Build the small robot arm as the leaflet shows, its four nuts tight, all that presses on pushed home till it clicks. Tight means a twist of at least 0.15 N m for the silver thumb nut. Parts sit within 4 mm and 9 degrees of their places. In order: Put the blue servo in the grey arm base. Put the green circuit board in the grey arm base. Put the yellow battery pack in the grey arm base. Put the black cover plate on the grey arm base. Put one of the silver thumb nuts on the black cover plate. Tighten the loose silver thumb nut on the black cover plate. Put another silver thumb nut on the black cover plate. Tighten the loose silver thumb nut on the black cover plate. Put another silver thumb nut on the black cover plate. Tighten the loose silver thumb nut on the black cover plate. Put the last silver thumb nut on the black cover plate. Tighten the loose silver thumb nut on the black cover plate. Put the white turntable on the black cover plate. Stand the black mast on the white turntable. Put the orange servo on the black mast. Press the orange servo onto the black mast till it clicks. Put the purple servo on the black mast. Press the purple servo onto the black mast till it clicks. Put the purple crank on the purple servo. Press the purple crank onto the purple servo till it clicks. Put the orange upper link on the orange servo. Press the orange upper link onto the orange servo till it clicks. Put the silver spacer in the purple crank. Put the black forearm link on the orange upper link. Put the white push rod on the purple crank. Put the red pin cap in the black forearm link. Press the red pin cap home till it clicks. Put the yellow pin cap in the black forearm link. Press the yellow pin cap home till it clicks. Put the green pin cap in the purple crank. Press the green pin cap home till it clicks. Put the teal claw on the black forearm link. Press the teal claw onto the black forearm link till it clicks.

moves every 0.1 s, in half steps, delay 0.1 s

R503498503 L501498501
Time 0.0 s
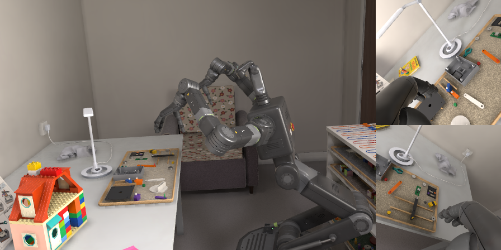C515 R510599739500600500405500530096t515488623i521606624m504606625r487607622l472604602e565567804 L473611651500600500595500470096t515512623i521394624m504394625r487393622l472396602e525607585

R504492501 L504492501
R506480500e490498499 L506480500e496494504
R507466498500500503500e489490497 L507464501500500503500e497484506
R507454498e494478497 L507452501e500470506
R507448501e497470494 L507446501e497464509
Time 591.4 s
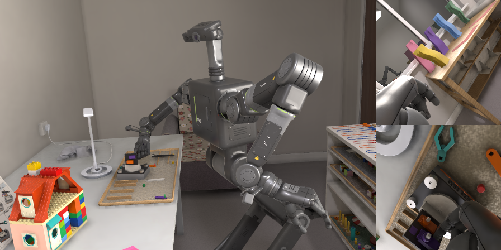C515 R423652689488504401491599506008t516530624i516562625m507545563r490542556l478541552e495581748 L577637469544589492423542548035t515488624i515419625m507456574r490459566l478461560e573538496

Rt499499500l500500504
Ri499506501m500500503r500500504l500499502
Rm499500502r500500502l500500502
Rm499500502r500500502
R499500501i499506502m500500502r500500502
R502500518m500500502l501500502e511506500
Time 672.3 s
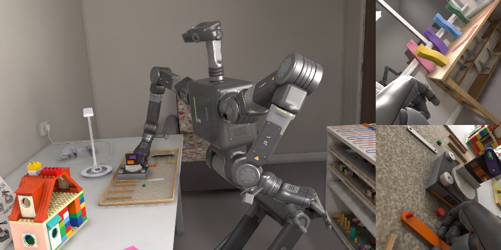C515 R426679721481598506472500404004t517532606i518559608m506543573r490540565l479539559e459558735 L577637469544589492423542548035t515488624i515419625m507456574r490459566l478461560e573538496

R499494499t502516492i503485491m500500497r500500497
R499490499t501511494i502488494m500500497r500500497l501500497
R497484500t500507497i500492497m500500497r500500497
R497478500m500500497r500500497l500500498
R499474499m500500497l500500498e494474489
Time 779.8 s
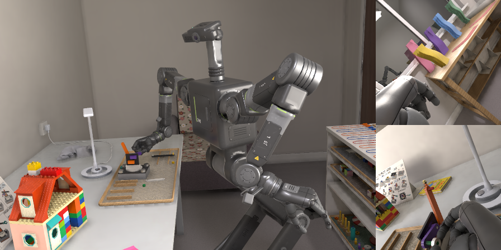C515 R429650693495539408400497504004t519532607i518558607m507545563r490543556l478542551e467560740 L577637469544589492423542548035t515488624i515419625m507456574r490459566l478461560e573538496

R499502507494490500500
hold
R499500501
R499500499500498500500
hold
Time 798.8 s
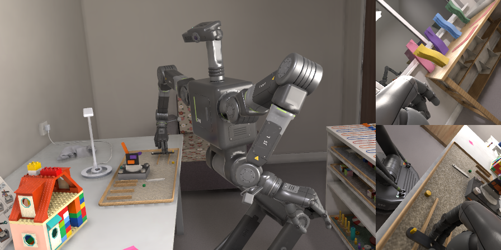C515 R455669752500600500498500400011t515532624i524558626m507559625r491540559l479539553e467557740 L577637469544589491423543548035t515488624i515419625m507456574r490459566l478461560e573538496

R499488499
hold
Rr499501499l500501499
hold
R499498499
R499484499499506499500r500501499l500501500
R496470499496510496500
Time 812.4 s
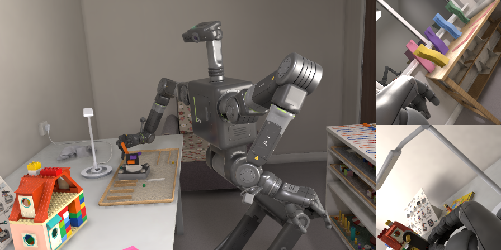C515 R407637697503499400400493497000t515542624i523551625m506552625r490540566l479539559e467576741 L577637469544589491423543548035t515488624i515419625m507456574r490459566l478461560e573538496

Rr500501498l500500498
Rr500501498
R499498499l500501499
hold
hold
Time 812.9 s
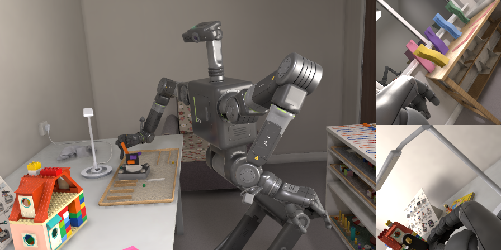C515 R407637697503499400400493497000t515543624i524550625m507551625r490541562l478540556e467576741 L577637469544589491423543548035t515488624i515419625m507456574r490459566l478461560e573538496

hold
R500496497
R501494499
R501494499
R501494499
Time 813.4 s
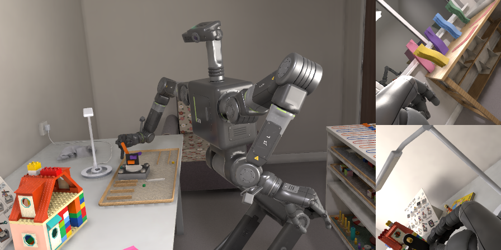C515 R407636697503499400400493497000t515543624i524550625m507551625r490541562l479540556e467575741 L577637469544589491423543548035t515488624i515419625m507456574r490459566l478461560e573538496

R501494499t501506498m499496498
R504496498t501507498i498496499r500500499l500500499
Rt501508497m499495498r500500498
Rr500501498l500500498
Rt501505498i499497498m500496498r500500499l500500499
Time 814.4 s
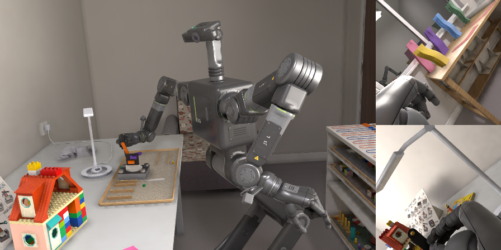C515 R408635697503499400400493497000t515542624i524550625m506551625r490541560l479540555e467574741 L577637469544589491423543548035t515488624i515419625m507456574r490459566l478461560e573538496

hold
R500498494
R500498494
R500498494
R500498494t501504499
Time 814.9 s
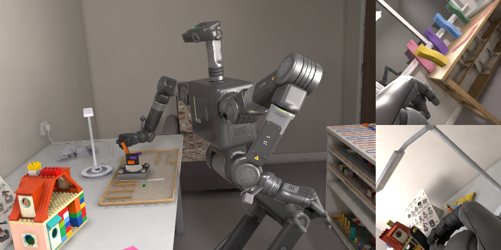C515 R408635696503499400400493497000t515542624i524550625m506551625r490541561l479540555e467574741 L577637469544589491423543548035t515488624i515419625m507456574r490459566l478461560e573538496

Rt501508498i498496499m500496498r500500499
Rt501507498i499497499r499501498l500501498
hold
Rr500501498
Rt501508497i499496498m499495498r500501498l500500498
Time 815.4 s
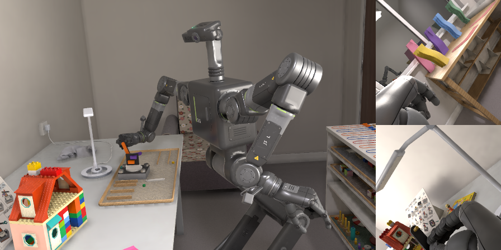C515 R408635695503499400400493497000t515543624i524550625m507551625r490542559l479541553e467574741 L577637469544589491423543548035t515488624i515419625m507456574r490459566l478461560e573538496

Rt501509496i498495498r500501498
Rt502511496i498495498m499494497
Rt502512496i498494498m500493497r500500499l500501499
Rt502514495i498493497m500493496
Rt502515494i498492497m499492496
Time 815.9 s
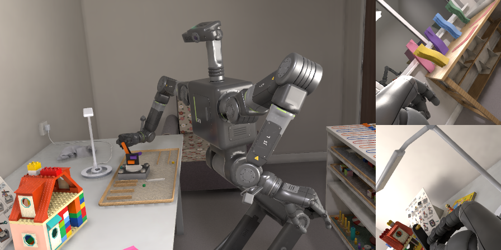C515 R408635695503499400400493497000t515544624i524550625m506551625r490543557l478541551e467574741 L577637469544589491423543548035t515488624i515419625m507456574r490459566l478461560e573538496

hold
hold
Rt502513494i498494497m500493496r500501499
R497498497t501504498i499498499m501498498r500501498l500501498
Rt501501499i499500500m500499499r499500500l501500500
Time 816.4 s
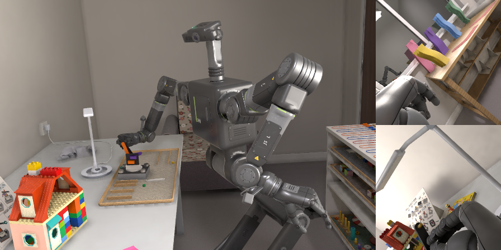C515 R408635695503499400400493497000t514544624i524549625m505550625r490543556l478542551e467574741 L577637469544589491423543548035t515488624i515419625m507456574r490459566l478461560e573538496

Rr500499502l501499502
Ri500499500m499499500r500499504l501498504
Rr500499503
Rr500499502
Rr500499501l500499501
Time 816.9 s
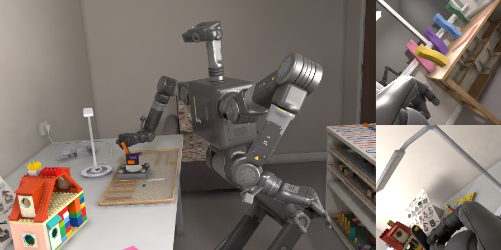C515 R408635695503499400400493497000t514543623i524550626m505551625r490542559l479541553e467574741 L577637469544589491423543548035t515488624i515419625m507456574r490459566l478461560e573538496

Ri499499499
Rt501503500i499498499m501498499r500500501
R500498500l501500501
R500498503
R499500504t501503499
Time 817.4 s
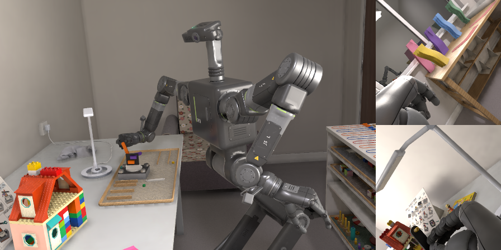C515 R408635695503499400400493497000t514543624i524550625m506551625r490541560l478540554e467573741 L577637469544589491423543548035t515488624i515419625m507456574r490459566l478461560e573538496

R499500504
R499500504
R499498504
R499498504t501507497i499496498m499496498
R500498506t501507498r500500498l500501498
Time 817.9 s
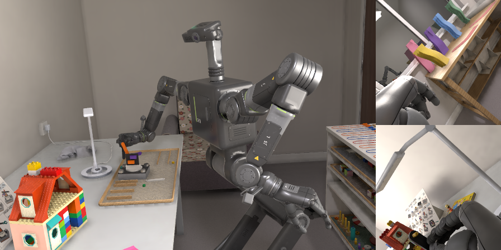C515 R408635697503499400400493497000t515543624i524550625m507551625r490542561l479540555e467573741 L577637469544589492423542548035t515488624i515419625m507456574r490459566l478461560e573538496

R500500506t501507498r500501497
R497500506t501509497i498495498m500495497l500501498
R499500507t502510496m500494497r500501498l500501498
R499498510t502512496i498494498m500493497r500501498
R499498513t502513495i498493498m499493497
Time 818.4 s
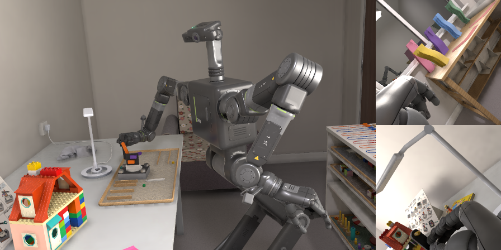C515 R408635699503499400400493497000t515544623i524550625m506551625r490543558l478541552e467573741 L577637469544589491423542548035t515488624i515419625m507456574r490459566l478461560e573538496

R499498513t502514494i497492497m499492496
R500500508t501507498i498496499m500496498r499501498l500501498
Rt500500499i499499499m500499499r500500499l500500499
Rt501500499i500499499r500499502l501499502
Rt501501499m499499499r500498504l501498504
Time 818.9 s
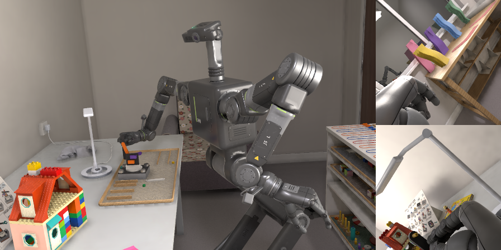C515 R408635701503499400400493497000t515543624i524550626m506551625r490544555l478542550e467574741 L577637469544589491423543548035t515488624i515419625m507456574r490459566l478461560e573538496

Rt501504499m500499500r500498504l501499504
R499498504t501504499m500499500
R499498518r500500501
R499498524
R499500516
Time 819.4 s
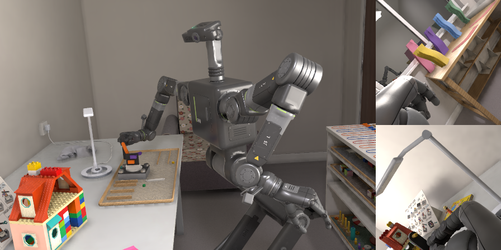C515 R408635702503499400400493497000t514542624i523548625m506551625r490541560l479540555e467574741 L577637469544589491423543548035t515488624i515419625m507456574r490459566l478461560e573538496

Ri501502500
hold
hold
Rt501502499i502506502m500498499
Rt500491502i503517504m499495495
Rt499473503i501534504m499487477r500500502l500500501
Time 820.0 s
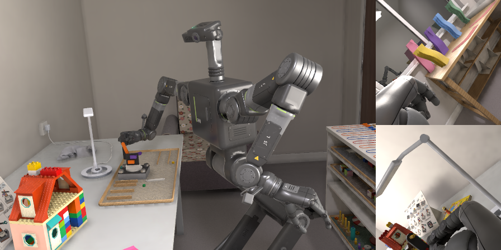C515 R408635705503499400400493497000t515542624i525551626m506550625r490541560l479540555e467574741 L577637469544589491423543548035t515488624i515419625m507456574r490459566l478461560e573538496

Rt498461502i495543500m500490460l500500502
Rt501461498i493537496m501500459
Rt502473497i494523495r500500502l500500502
Rt501484497i494513496r500500502
Rt500491498m500502497r500500502l500500502
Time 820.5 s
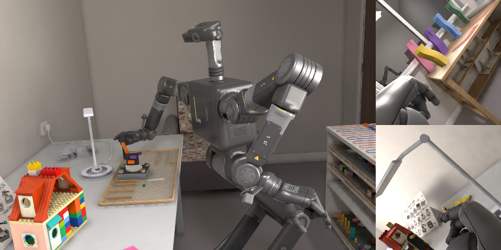C515 R408635705503499400400493497063t515493624i519600626m506543576r490541563l478540557e467574741 L577637469544589491423543548035t515488624i515419625m507456574r490459566l478461560e573538496

Rm500501499r500500502
Ri499501499l500499501
R500500497500496503500t500505501i499495501r500499501l501499501
R501502493499488513500t500511501i499490501r500499501
R503500491498480520500t500513501i500489500
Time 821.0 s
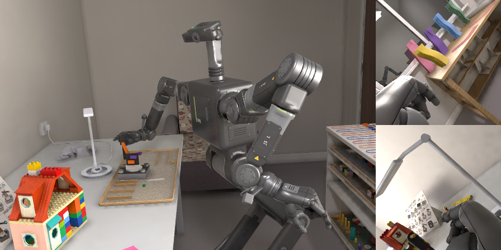C515 R409635705505499400400492496066t515491624i515599626m506544574r490541566l479539559e467574741 L577637469544589491423542548035t515488624i515419625m507456574r490459566l478461560e573538496

R503494491501474525500t500511499
R501484493502472527500t500511493i500491490
R501476493506472528500t501513485i501488483
R501468493509472528500t501511484i501490484
R500462494511474527500t501509489i501491491
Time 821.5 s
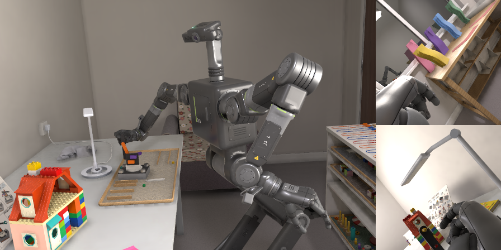C515 R410633703525504403407472475037t515510617i515582616m506544574r490540566l479539560e466583741 L577637469544589491423543548035t515488624i515419625m507456574r490459566l478461560e573538496

R501458493512474528500t501511496i501490498
R503456491515474528500t500507499i500495500
R505456489518474525500t500503499i500495500
R507458484519476524500i500497500
R509460481520476525500
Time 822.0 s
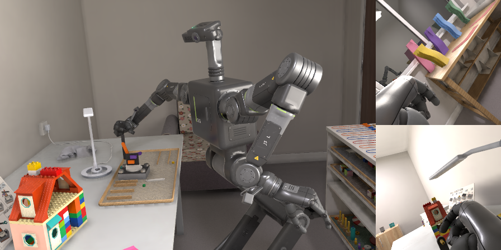C515 R412622701545526414427456448018t517523606i517569608m506544574r490540566l479539560e465579740 L577637469544589491423543548035t515488624i515419625m507456574r490459566l478461560e573538496

R515466478520476525500t500503500i500499500
R518470476520476525500t500501500i500498499
R519476471522476524500t501503499i501495498m500500498r500500498l500500499
R523482467522478524500t501501500i500499500m500499500r499500500l500499500
R529488464523478525500t500503500i500498500m500500499r500500499l500500499
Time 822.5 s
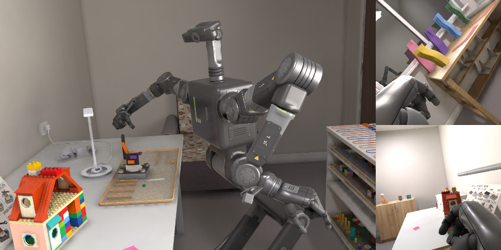C515 R417616696553551432450454426014t517525606i518565607m506544573r490540565l479539559e467569741 L577637469544589491423543548035t515488624i515419625m507456574r490459566l478461560e573538496

R533496460523478525500t500500501i500503501m500500501r500500501l500500501
R534504455523478525500
R537514452522478524500
R541522451523480525500
R545534449523480525500
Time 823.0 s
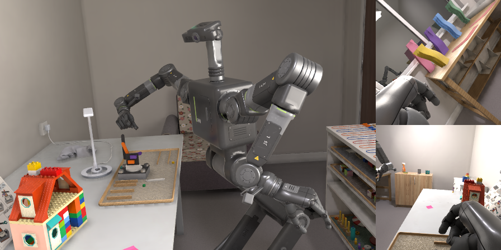C515 R426618686551574456476463410014t517526606i518568608m506543574r490540566l479539560e470559741 L577637469544589491423543548035t515488624i515419625m507456574r490459566l478461560e573538496

R547546448523480525500
R548558447522482526500
R548570447523482528500
R547582451522484529500
R543592455519486529500e486522500
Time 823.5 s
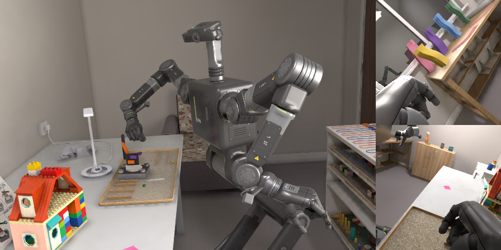C515 R438633673536591481499480402015t517526606i518568608m506544574r490540566l479539560e471553740 L577637469544589491423542548035t515488624i515419625m507456574r490459566l478461560e573538496

R537600464518490531500e484534502
R530606471516492532500
R524604481512494534500
R515594490511496532500
R507580496508500527500
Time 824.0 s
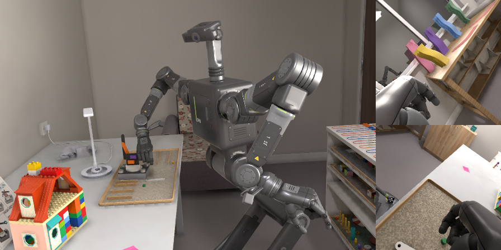C515 R446660666511599497510496401015t517526606i518568608m506544574r490540566l479539560e467562740 L577638469544589492423542548035t515488624i515419625m507456574r490459566l478461560e573538496

R501560499503500517500
R500538500502500510500
hold
hold
hold
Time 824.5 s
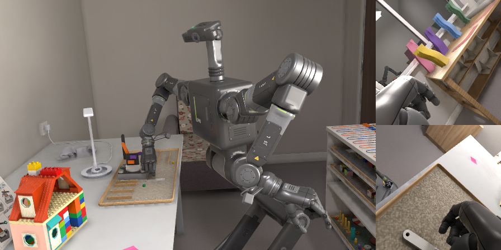C515 R446671666500600500510500401015t517526606i518568608m506544574r490540566l479539560e465571740 L577637469544589492423542548035t515488624i515419625m507456574r490459566l478461560e573538496

R499500499
R499502499
R500514503
R503524506
R502526504
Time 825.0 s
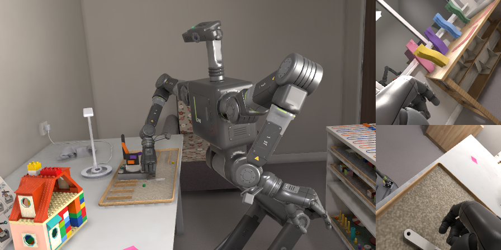C515 R447673666500600500510500401015t517526606i518568608m506544574r490540566l479539560e465571741 L577638469544589492423542548035t515488624i515419625m507456574r490459566l478461560e573538496

R499520501
R499516501
R500514500
R499512499
R499510499
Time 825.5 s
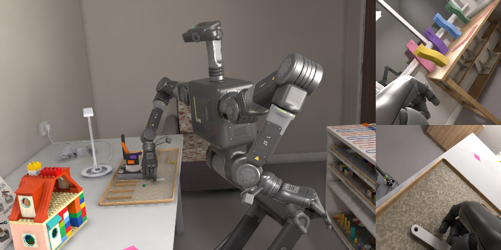C515 R447678667500600500510500401015t517526606i518568608m506544574r490540566l479539560e466576741 L577638469544589492423542548035t515488624i515419625m507456574r490459566l478461560e573538496

R497506500
R499506501
hold
hold
hold
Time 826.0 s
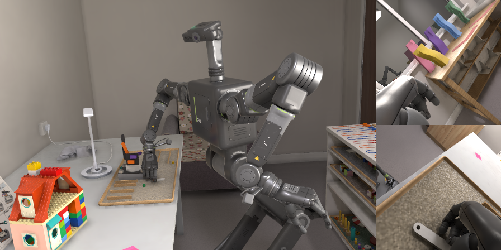C515 R447679667500600500510500401015t517526606i518568608m506543574r490540566l479539560e466578741 L577638469544589492423542548035t515488624i515419625m507456574r490459566l478461560e573538496

R499500499
R499502499t500503500i500497500
Rt500505500i500495500
Ri500495500
Ri500495500
Ri500495500
